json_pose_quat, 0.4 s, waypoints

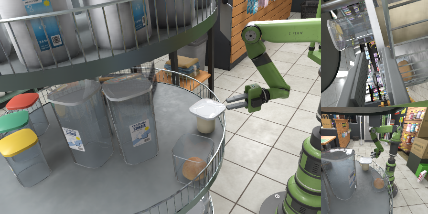R 404 -84 113, 100 7 -7, -7 0 -100, 23. Camera 700 801 716, -3 -84 -54, -99 10 -10
{"arm": {"position": [0.404, -0.084, 0.113], "rotation": [0.500, -0.534, 0.498, -0.466], "gripper": 0.023}}

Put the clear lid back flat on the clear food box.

{"arm": {"position": [0.418, -0.083, 0.112]}}
